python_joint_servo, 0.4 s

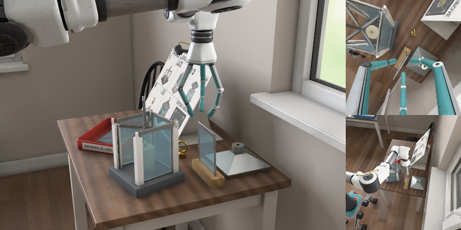R joints 49 102 -61 98 96 -76 86, 342 -704 201, 0 0 -100, 3 -100 0, 44, tips 0 -28 200, 25 14 200, -25 14 199. Torso joints 383. Base. Camera -696 -254 605, 89 -31 -35, -33 -94 -1
arm.servo_j([0.853, 1.781, -1.068, 1.719, 1.671, -1.324, 1.501])
arm.gripper.move(0.044)
arm.move_thumb(0.000, -0.028, 0.200)
arm.move_index(0.025, 0.014, 0.200)
arm.move_middle(-0.025, 0.014, 0.199)
torso.move(0.383)
base.move(0.000, 0.000, 0.000)

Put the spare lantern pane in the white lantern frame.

arm.servo_j([0.844, 1.839, -1.143, 1.753, 1.697, -1.243, 1.474])
